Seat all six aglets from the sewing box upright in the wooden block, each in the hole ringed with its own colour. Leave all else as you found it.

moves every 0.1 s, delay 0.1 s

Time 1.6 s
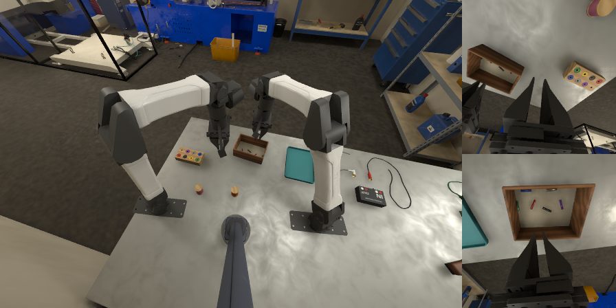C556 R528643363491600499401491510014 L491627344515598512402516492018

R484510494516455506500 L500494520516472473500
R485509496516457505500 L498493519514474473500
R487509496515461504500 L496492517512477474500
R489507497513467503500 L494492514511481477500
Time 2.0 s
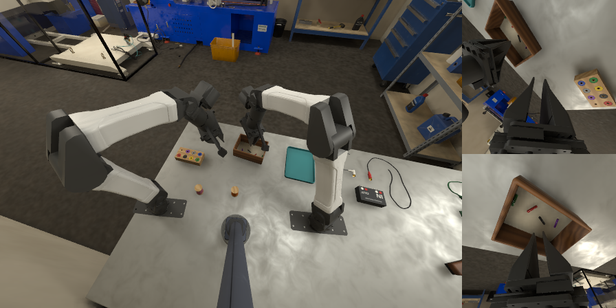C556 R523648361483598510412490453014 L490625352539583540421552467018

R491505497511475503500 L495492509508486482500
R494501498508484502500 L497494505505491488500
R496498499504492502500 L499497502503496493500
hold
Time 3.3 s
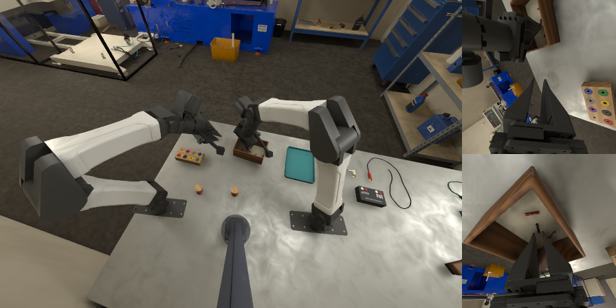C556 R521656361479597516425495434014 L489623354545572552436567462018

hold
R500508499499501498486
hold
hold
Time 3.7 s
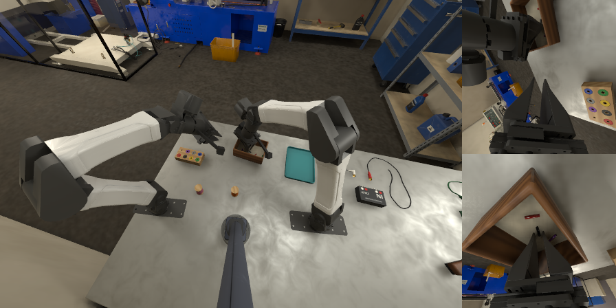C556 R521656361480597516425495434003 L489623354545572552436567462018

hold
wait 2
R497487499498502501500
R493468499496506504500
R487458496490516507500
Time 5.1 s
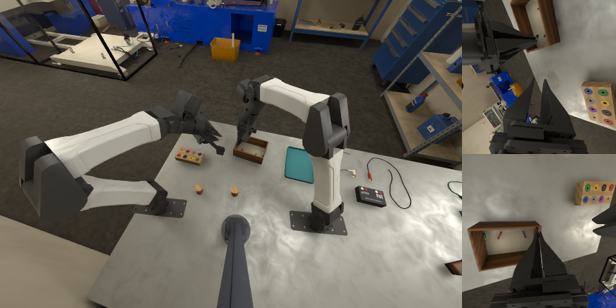C556 R505634354460591485411466530004 L489623354545572552436567462018

R480490508468536501500
R482492510469534500500
R486496511472530499500
R489501510476524499500
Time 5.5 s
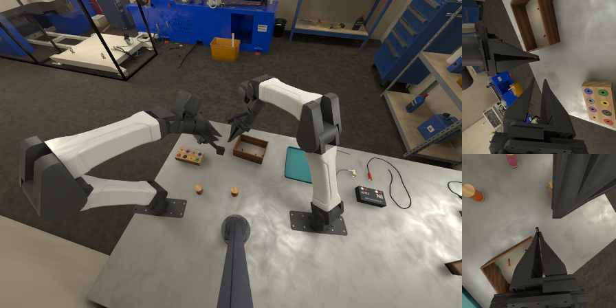C556 R498630356450582473433483572004 L489623354545572552436567462018

R493505509481517499500
R496505505488510499500
hold
hold
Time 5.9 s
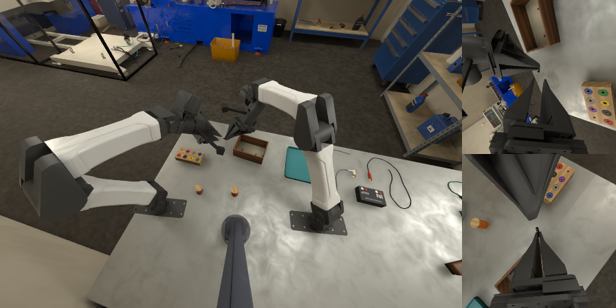C556 R495630359444576467453503588004 L489623354545572552436567462018

hold
R500503501 L508509502499500499500
L514519505498500499500
L513523508
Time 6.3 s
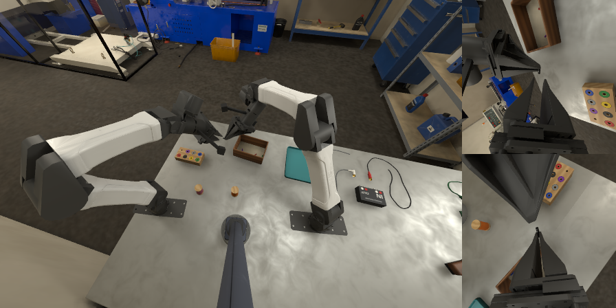C556 R495630359444576467453504588004 L491625355546572552437568462018

L508519507498499501500
L504513503499499501500
L502508501
hold
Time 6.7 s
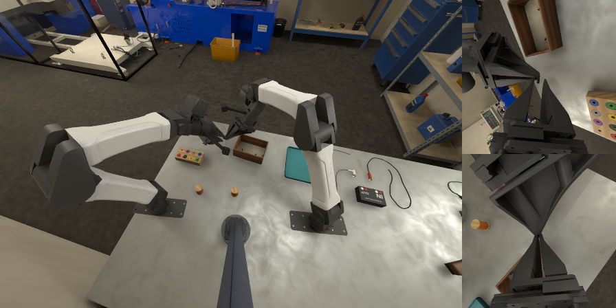C556 R495630359444576467453504588004 L493629357546572552437567461018

L500506499499499501482
hold
hold
L499507499
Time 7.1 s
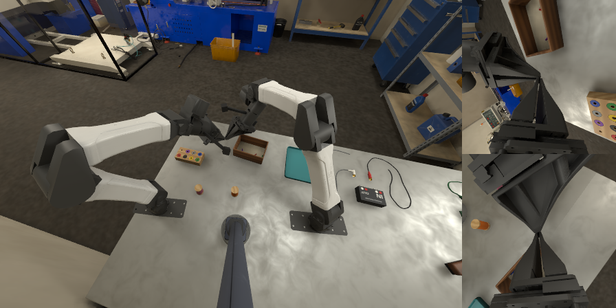C556 R495630359444576467453504588004 L493628357546572552437568461004

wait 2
R499502501498501501510
R501502500499501500500 L497506499499500502500
R512505498503498495500 L486502498502504506500
R525509497508496488500 L471499497504509512500
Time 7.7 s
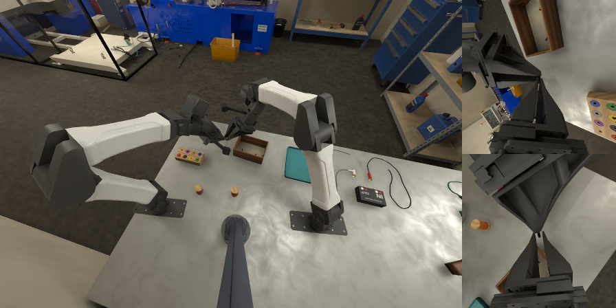C556 R495631359444576467453504588014 L493629358546572552437568462004

R537516498514494481500 L454504497506514521500
R542521499518492477500 L446510498507519527500
R547524497519490474500 L441513495506524530500
R549525497518489473500 L438513493503526530500
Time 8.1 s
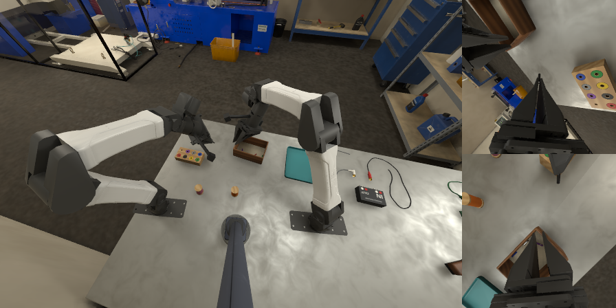C556 R509640358470593478446503584014 L475634356532582548413545482004

R546521497516489474500 L442514491498526528500
R540517497514490477500 L449515491494525524500
R533510498511492483500 L461515492492520518500
R525505499509495488500 L472513494491513513500
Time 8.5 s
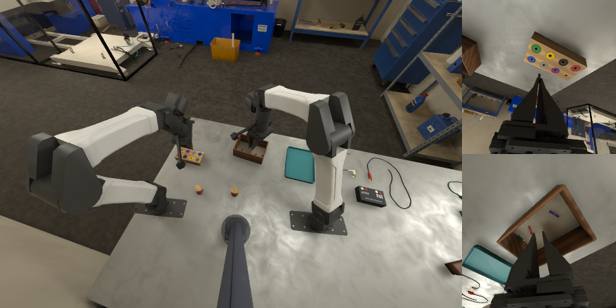C556 R526649357505600494437508578014 L454641352517592536402512515004

R513500500506497493500 L483511497492508508500
R505498500 L490510499493505506500
L494506500
hold
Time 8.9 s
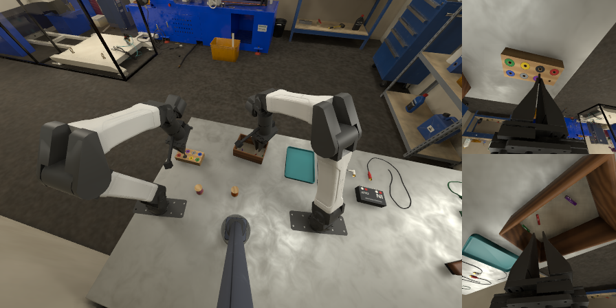C556 R531651357514599499436510576014 L448645350511596526403505524004

L498499501499500501500
hold
hold
R497505500506500496500 L500501500499500500500
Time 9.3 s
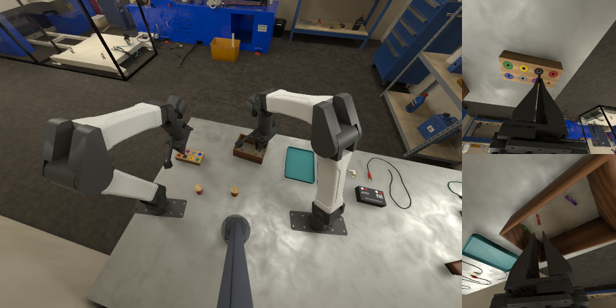C556 R531651356514599499436510576014 L448646350510597524403504524004

R494513498510502493500 L502502499498500498500
R495519496508503492500 L502503499
R498518497504502495500 L502503499498501499500
R500513500 L500503500
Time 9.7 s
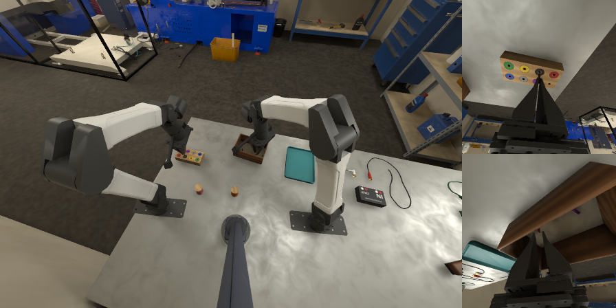C556 R530656355522597506439510579014 L449646350512597523403506525004

R500510499500500498486 L500503500498500500500
L500503500498500500500
L500504499498500500500
L500505500498500500500
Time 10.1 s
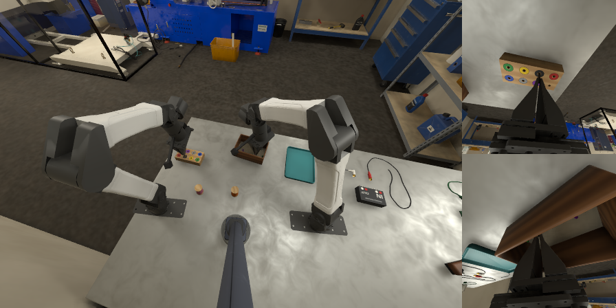C556 R530656355523597507439509579004 L448647350511597521403506525004

L499506500497500501500
L500507500
L500506500498500501500
hold
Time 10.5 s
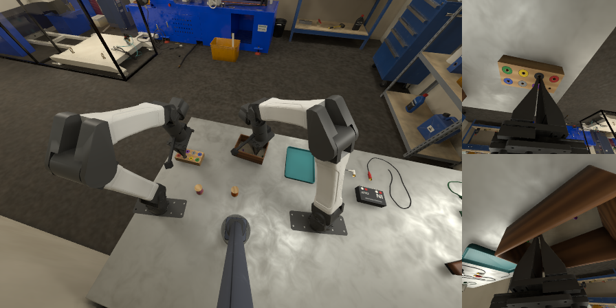C556 R530656355523597507439509579004 L448649349510598519403505525004

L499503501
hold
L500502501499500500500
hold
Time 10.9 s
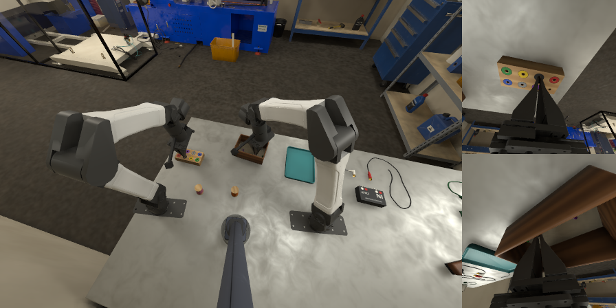C556 R530656355523597507439509579004 L448650349510598518403506524004

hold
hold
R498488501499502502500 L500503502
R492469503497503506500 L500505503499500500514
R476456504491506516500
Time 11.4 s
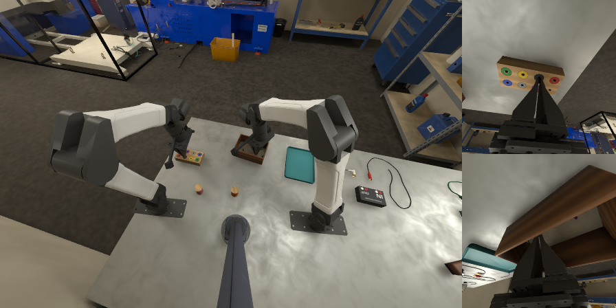C556 R530654355522597504440510579004 L448650349510598517403506524004

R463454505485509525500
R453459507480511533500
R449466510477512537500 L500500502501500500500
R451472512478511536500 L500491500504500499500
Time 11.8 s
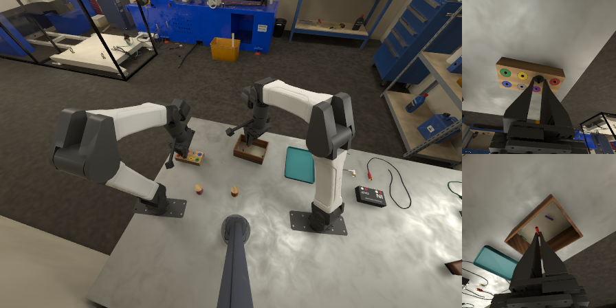C556 R517639356492599487444506583005 L448651349510598516403506524018

R455476511480510533500 L502481499507499497500
R460490503485507525500 L511474502509494494500
R467505496491504516500 L523474506508488491500
R481511497496502507500 L539473510508480485500
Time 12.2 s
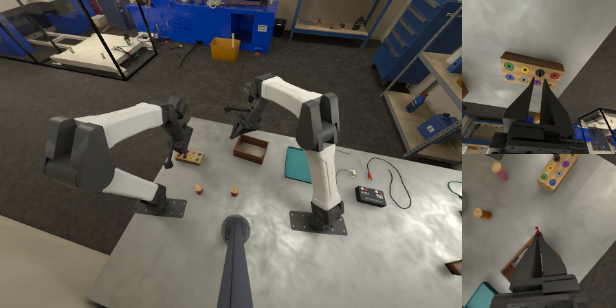C556 R497630359447578467452504588004 L451645350513596525402508520018

R491510497 L551471513510474479500
L558470511509471474500
L560471508506471471500
L554472503502474471500
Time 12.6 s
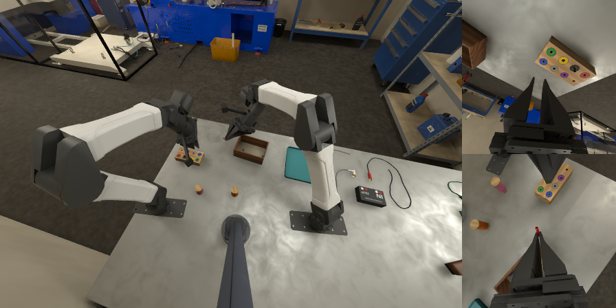C556 R494631359444576467453503588004 L470635353527587541407535487018

L547474499499479472500
L538476497498484476500
L528481497498489482500
L516488497499494489500
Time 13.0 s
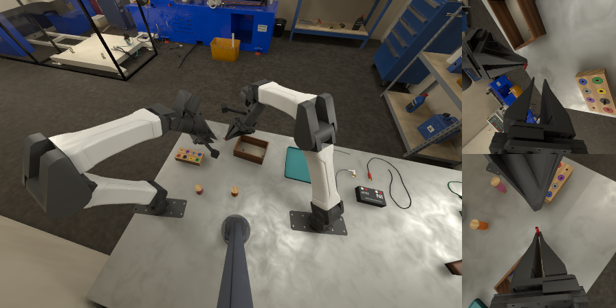C556 R494631359444576467453503588004 L486626354542577549429561465018

L508495498
hold
hold
L505510505500499500500
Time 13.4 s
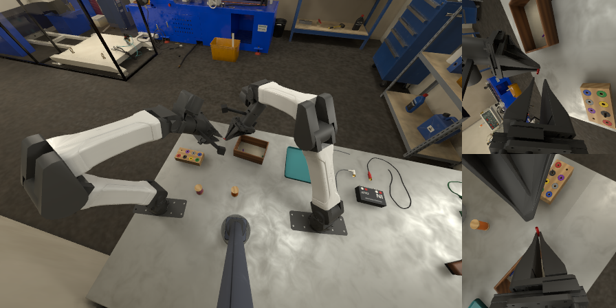C556 R494631359444576467453503588004 L490623353545574550436566461018

L510519510500498501500
L511522510
L509517507
hold
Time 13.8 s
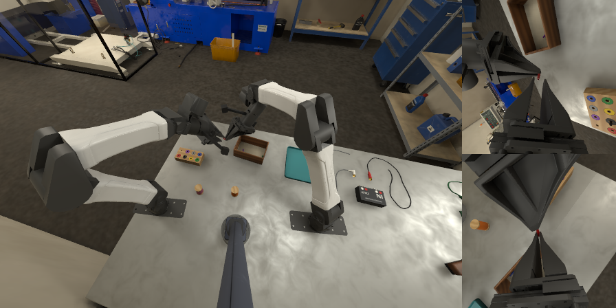C556 R494631359444576467453503588004 L492628356545574551436566460018

L502507501
hold
L500506500499499501482
hold
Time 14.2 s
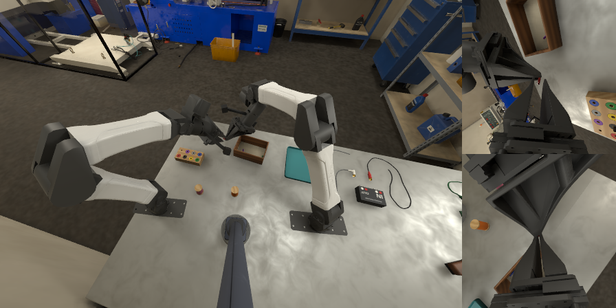C556 R494631359444576467453503588004 L494629357545573551436566461017

R497505498
hold
hold
R497505498498500501500
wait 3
R497504498498500501510
hold
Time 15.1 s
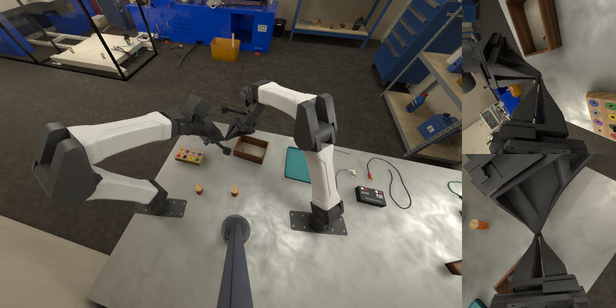C556 R494631359444576467453503588004 L494629357545574551436566460004

hold
hold
R502500499502498500500 L493501501501501503500
R511492502510494498500 L480495502503502506500
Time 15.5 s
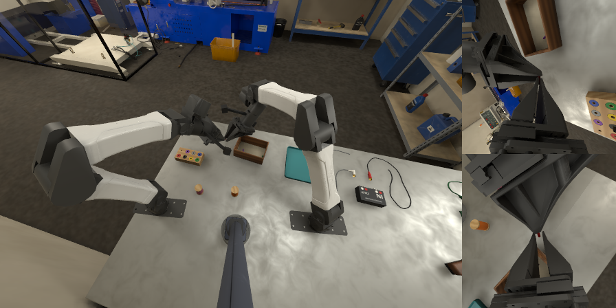C556 R495631359444576467453503588014 L493629357544574551436566461004

R516494502519487496500 L465495503505505512500
R517501502527480494500 L452498506506507517500
R519509504532475493500 L445504506505509521500
R522514507533472491500 L440510502503511523500
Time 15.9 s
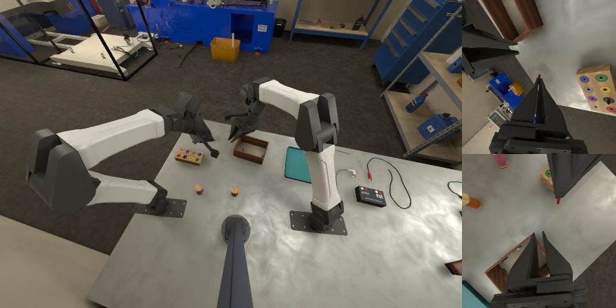C556 R500634359455586476436488576014 L479631358534579551422554468004

R525518508532471488500 L439514497500514524500
R527520510531471486500 L440518493496515524500
R527517512528473485500 L445519490492515522500
R525513514524475486500 L452518488490513519500
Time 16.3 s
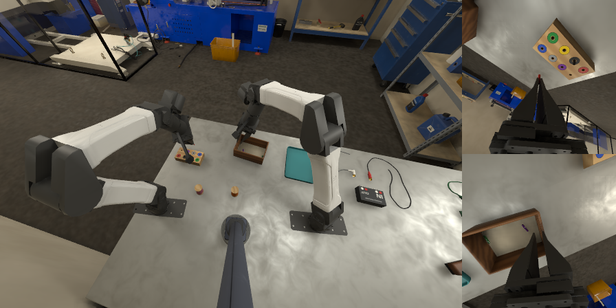C556 R510643362475597500411477539014 L456638357516588545405526484004

R519507514520480488500 L462515488489511515500
R514503511515485490500 L472511492490508510500
R509499507511490493500 L480510495491506507500
R504497504 L487510498492504505500
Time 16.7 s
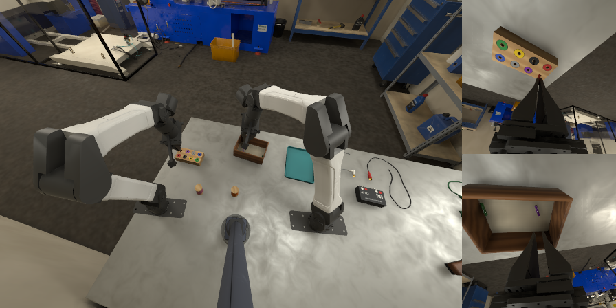C556 R518647367489598517401487511014 L443644353506595531400507496004

R501496502 L493508499494502503500
hold
hold
hold
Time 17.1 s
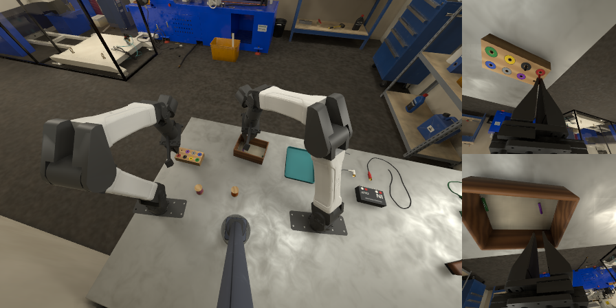C556 R518647367491598519401489509014 L441647352504597525400505498004

R495504496507500500500 L497501499499500502500
R491512490510501500500 L497503497498500502500
R490515487510501500500 L497504497497500502500
R492513491509501501500 L497504497
R495510494507501501500 L498505496497499501500
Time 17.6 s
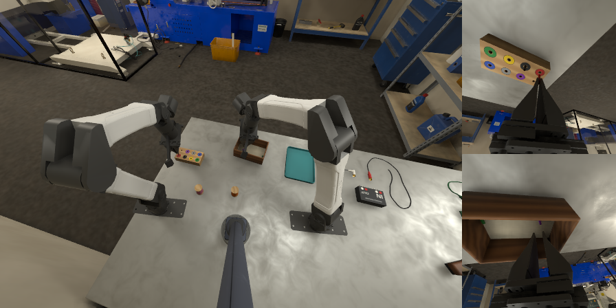C556 R516653363491596528401489509014 L441647352503597524400504498004

R497507496505500501500 L499505496496500501500
R498502499 L499506497
R498501500502500501486 L499507498496500500500
L499509499
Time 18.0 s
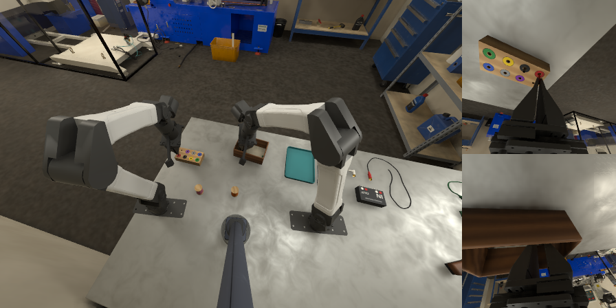C556 R515656362491594532401488508014 L441648352503597523400504498004

L500510498495500501500
hold
hold
hold
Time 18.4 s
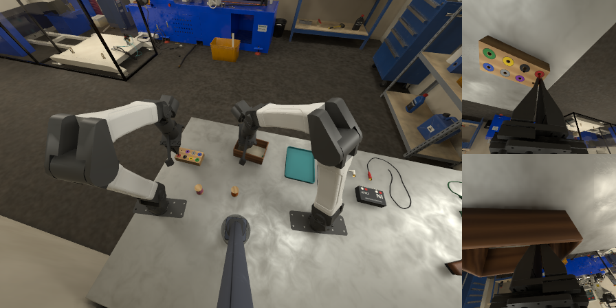C556 R515656362491594532401488508004 L441648352503598521400503498004

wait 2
R497486501499502502500 L500500500501500500500
R496473501496504504500 L500492502504500499500
R490464498489509509500 L499491502505500499500
R487464496482516512500 L500492501
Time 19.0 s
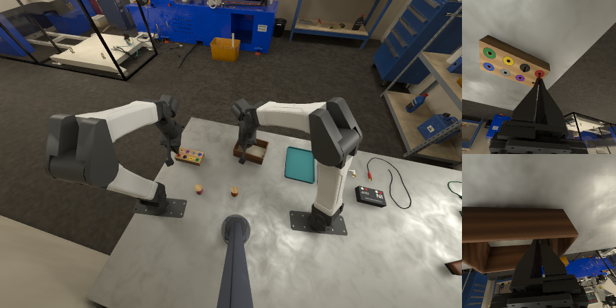C556 R515651361490596528402486512004 L441647352503597523400504498004

R485468495475522515500
R484475495471525515500 L500498500501500500500
R484480495469526514500
R484482498469526513500
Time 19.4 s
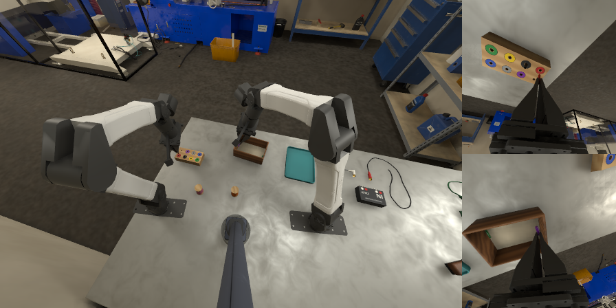C556 R508639359474597502414476545004 L441646352504597525400504498004

R484481501469526513500
R483481503469526512500
R482484504470524510500
R481491503474521508500
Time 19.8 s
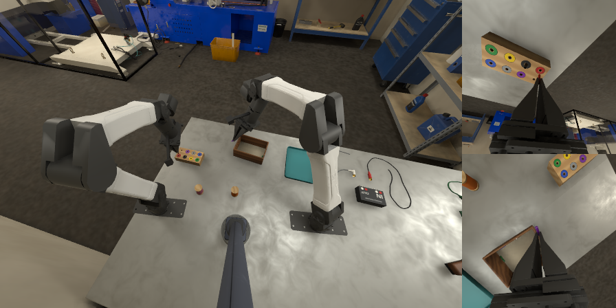C556 R502631359454586476438489578004 L441646352504597525400504498004

R480504498480514505500
R481514493487508503500
R488516494492504501500
R493511495
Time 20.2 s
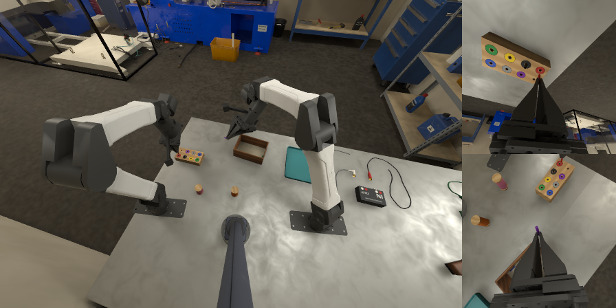C556 R495631358444576467452503588004 L441646352504597525400504498004

hold
hold
L499501497498500500500
L499504495496500501500
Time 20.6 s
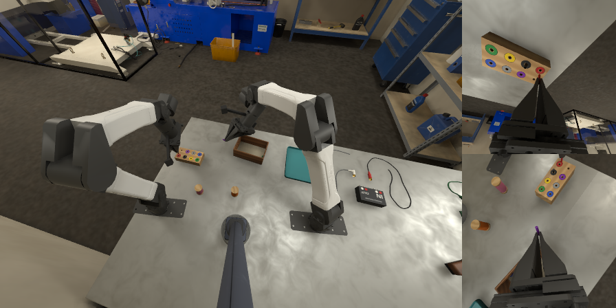C556 R494632358444576466453504588004 L441646352504597525400504498004

L499506495495500501500
L499507496495500501500
L500506497
L499505497497500500500
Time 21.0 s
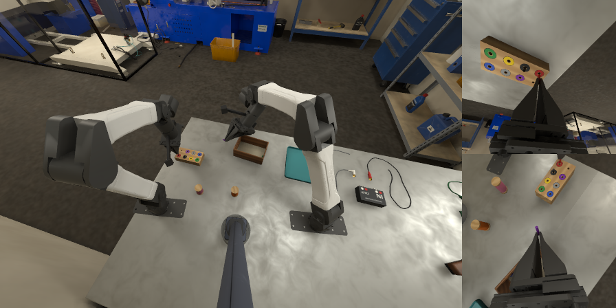C556 R494632358444576466453504588004 L441648351503598521400503498004

L499506499497500500500
L500507499
L500508499496500501500
L500508499
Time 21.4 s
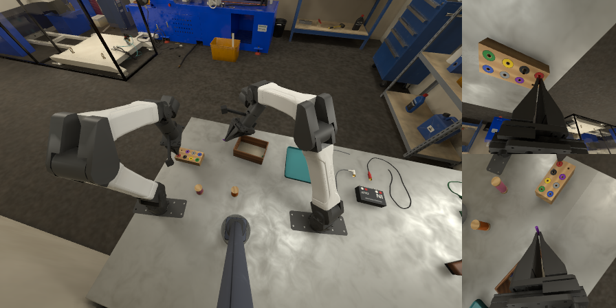C556 R494632358444576466453504588004 L441649351503598519400503498004

hold
L500503500499500500500
hold
hold
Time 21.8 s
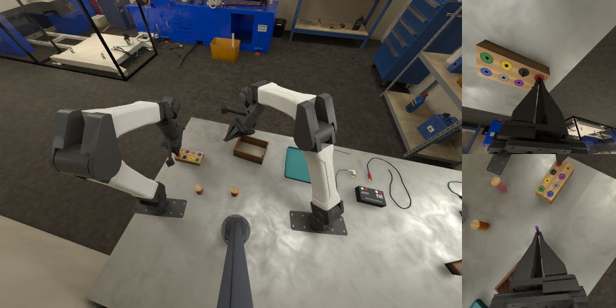C556 R494632358444576466453504588004 L441650351503599516400503498004

hold
L500504502
L500505503499500500514
hold
L500503502
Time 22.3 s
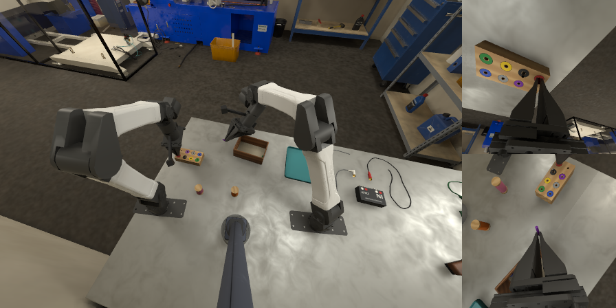C556 R494632358444576466453504588004 L441651351502599516400503498018

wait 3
L500501502
L500492501503500500500
L502482500507499499500
L513474505510496495500
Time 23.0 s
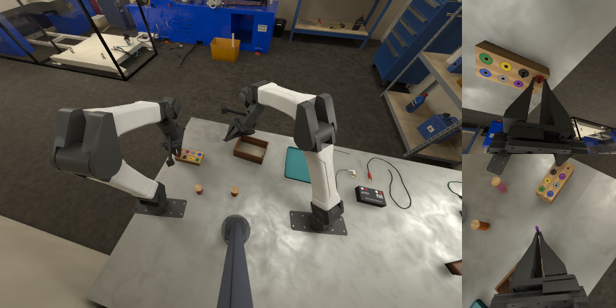C556 R494632358444576466453504588004 L441650351502599517400503498018

L529472511512492491500
L546472517513486486500
L558471519515482480500
L565470514514481475500
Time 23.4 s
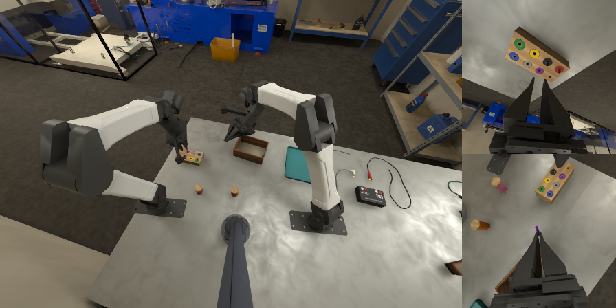C556 R494632358444576466453504588004 L456640355513593534404520483018

L568469506511481472500
L564471497506484471500
L558472491503487472500
L547475490501491476500
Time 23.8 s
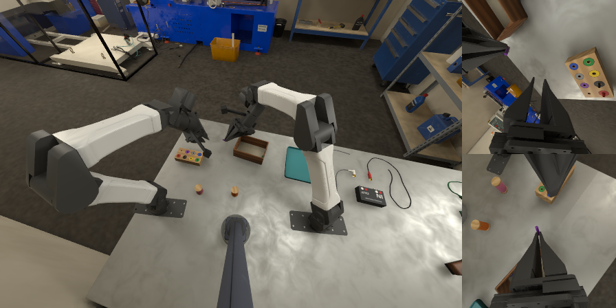C556 R494632358444576466453504588004 L480628356536579549424556466018

L534480490500494482500
L519489493500497489500
L508495496
hold
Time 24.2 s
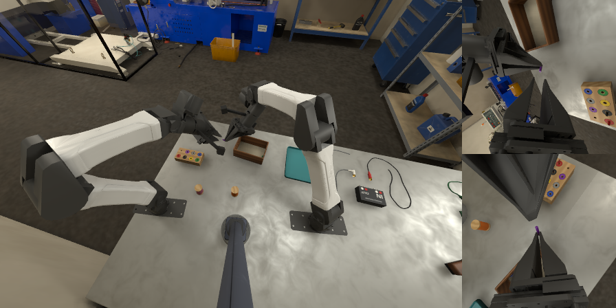C556 R494632358444576466453504588004 L489623354545573551436566462018

hold
L507510500498500499500
L511520503497500499500
L511523505497499500500
L508518505
